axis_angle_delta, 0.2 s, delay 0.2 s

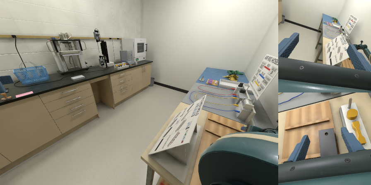R 119 -759 125, 33 -73 -61, -91 -40 -1, 72. L 412 139 486, 34 -94 -7, -93 -35 13, 110. Base. Camera 110 -42 566, 77 -40 -49, -46 -89 0

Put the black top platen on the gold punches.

right position: -3.1 7.6 -3.0; rotation: 0.90 0.36 -0.25 16.2
left position: 0.0 0.0 0.0
base: 0.0 0.0 0.0
